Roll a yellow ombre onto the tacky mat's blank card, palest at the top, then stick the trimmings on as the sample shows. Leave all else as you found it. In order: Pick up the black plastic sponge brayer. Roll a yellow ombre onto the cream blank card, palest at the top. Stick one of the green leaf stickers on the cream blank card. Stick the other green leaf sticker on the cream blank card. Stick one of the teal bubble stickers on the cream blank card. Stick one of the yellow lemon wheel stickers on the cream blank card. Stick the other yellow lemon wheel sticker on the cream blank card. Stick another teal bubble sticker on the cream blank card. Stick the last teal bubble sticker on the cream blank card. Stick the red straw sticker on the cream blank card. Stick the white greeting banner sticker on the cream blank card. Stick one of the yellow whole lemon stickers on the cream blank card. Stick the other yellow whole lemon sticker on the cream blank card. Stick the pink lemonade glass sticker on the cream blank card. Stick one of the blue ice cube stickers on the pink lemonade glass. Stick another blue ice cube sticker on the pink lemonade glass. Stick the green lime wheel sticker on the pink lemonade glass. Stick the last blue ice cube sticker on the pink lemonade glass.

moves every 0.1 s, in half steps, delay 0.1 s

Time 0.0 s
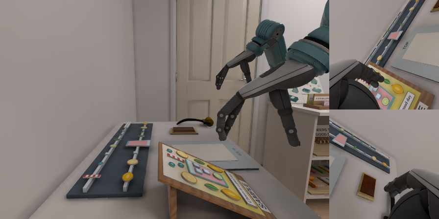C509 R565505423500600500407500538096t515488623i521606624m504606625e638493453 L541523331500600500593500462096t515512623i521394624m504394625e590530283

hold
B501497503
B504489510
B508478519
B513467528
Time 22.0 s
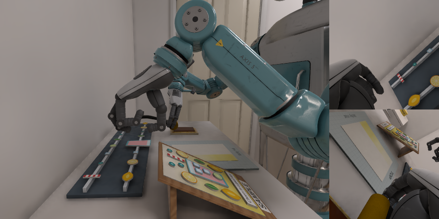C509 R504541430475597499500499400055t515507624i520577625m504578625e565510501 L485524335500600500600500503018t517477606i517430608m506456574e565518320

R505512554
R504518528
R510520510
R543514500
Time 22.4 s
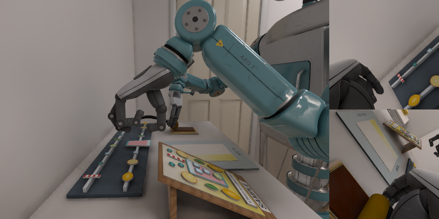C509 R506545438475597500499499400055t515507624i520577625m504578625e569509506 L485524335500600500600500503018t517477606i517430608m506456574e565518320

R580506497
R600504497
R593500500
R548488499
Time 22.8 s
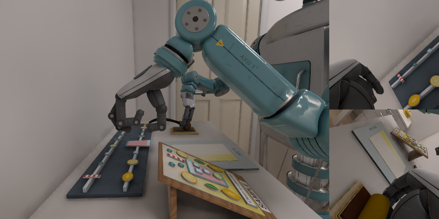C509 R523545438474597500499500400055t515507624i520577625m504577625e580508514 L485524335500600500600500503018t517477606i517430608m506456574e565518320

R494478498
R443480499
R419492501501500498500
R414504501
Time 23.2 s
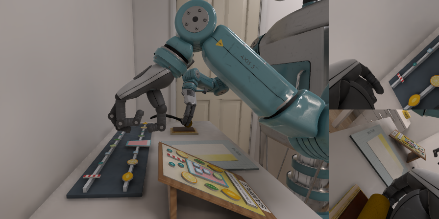C509 R515542438475597500499500400055t515507624i520577625m504577625e574508511 L485524335500600499600500503018t517477606i517430608m506456574e565518320

R426510499
R456516499
R492518501
R542514501
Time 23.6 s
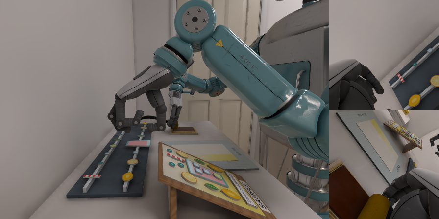C509 R505545438476597500499500400055t515507624i520577625m504577625e569509505 L485524335500600499600500503018t517477606i517430608m506456574e565518320

R580506500
R600504500
R598502499
R567490501
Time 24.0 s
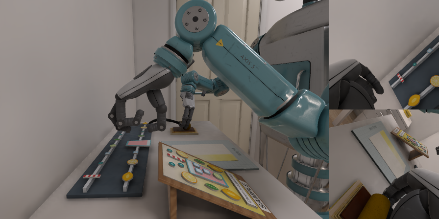C509 R523545438475597500499500400055t515507624i520577625m504577625e579508514 L485524335500600500600500503018t517477606i517430608m506456574e565518320

R532480497500500500500
R514478481
R517484460
R527492435498498499500t501536493m501487496
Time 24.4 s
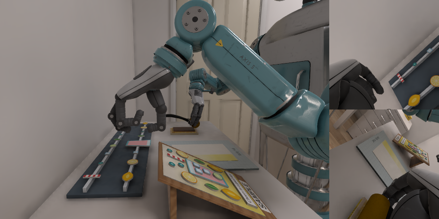C509 R529541434475597500499500400055t515507624i520577625m504577625e579509514 L485524335500600499600500503018t517477606i517430608m506456574e565518320

R531496416
R534496405500498500500
R535498404500498500500
R534500405
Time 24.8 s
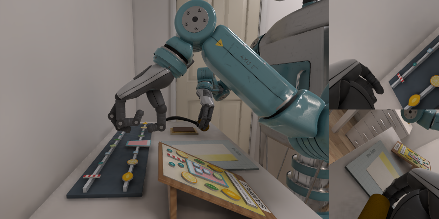C509 R535541415475597500501500400055t514507624i520577625m504577625e573517500 L485524335500600499600500503018t517477606i517430608m506456574e565518320

R535500406
R535500406500498500500
R534500405
R533508410
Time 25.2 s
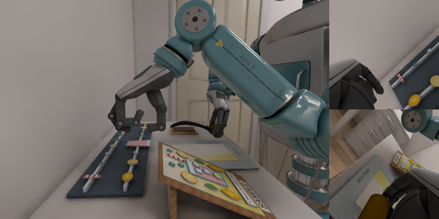C509 R543541395475597500502500400055t514507624i520577625m504577625e567523482 L485524335500600499600500503018t517477606i517430608m506456574e565518320

R529514419499498502500
R523518440
R516520459t503536493
R507522480498498499500
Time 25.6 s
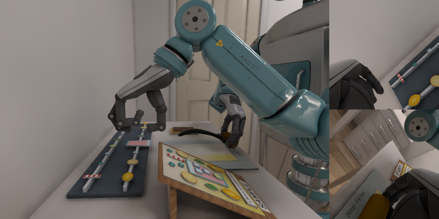C509 R547545382475597500502500400055t514507624i520577625m504577625e567527470 L485524335500600499600500503018t517477606i517430608m506456574e565518320

R498522493
R466516499
R433504499
R421496498
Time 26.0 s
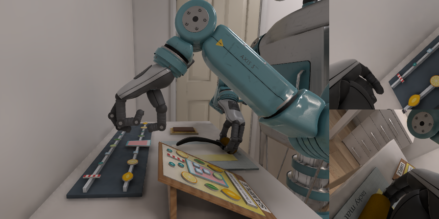C509 R541547381475597499503500400055t514507624i520577625m504577625e566525470 L485524335500600499600500503018t517477606i517430608m506456574e565518320

R434492498e477484488
R487486500
R540484503
R572494504
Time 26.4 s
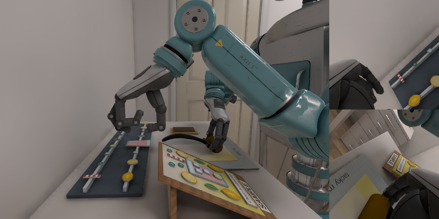C509 R537545381475597499503500400055t515507624i520577625m504577625e564524469 L485524335500600499600500503018t517477606i517430608m506456574e565518320

R576504502
R550504500
R520502500
hold
